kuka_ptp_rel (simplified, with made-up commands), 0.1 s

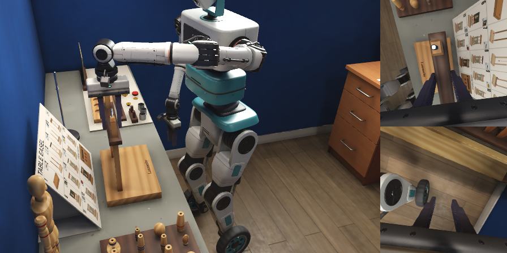R joints -30 41 -36 83 -164 36 -141, 71 -340 486, 0 0 -100, 0 -100 0, 42. L joints 110 22 -110 59 -69 90 -71, 590 197 1061, 1 2 -100, 97 -25 0, 39. Torso joints 393. Base. Camera 913 1221 1728, -44 -72 -54, -86 51 3

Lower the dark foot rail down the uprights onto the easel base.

R: PTP_REL {A1 0.06, A2 -0.08, A3 -0.02, A4 -0.12, A5 -0.04, A6 -0.02, A7 -0.02}
L: PTP_REL {A1 -1.58, A2 0.41, A3 -0.62, A4 0.89, A5 -0.73, A6 -2.08, A7 0.35}
L: GRIP(29.3)
